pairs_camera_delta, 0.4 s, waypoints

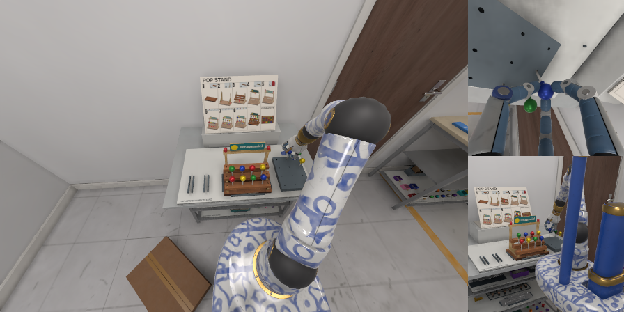R 302 -25 842, -1 30 95, -6 -95 30, 21, tips 0 -19 145, 16 9 145, -16 9 145. Base. Camera 738, 0 -64 -77

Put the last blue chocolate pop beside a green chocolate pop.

position x=-10 y=-44 z=-68 rotation rx=-0.1 ry=+0.0 rz=+0.0 grip=-15 thumb thumb_x=+0 thumb_y=+8 thumb_z=-4 index index_x=-11 index_y=-6 index_z=-6 middle middle_x=+11 middle_y=-6 middle_z=-6 | base forward=+0 left=+0 turn_left=+0.0
